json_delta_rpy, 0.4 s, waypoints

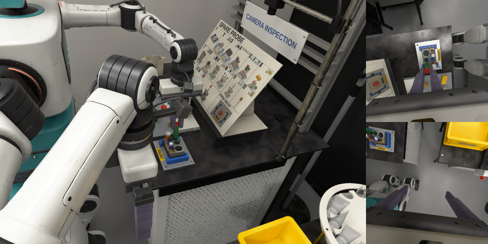R 230 -350 224, 0 0 -100, 0 -100 0, 128. L 440 -31 112, 0 0 -100, -100 1 0, 17. Base. Camera 179 -633 653, 33 70 -63, 93 -35 9

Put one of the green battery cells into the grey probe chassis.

{"right": {"position": {"x": 0.3, "y": 0.1, "z": 0.0}}, "left": {"position": {"x": -0.1, "y": -0.1, "z": -9.6}, "rotation": {"roll": 0.0, "pitch": -0.2, "yaw": -0.5}, "grip": 0.06}, "base": {"forward": -0.1, "left": 0.0, "turn_left": 0.0}}
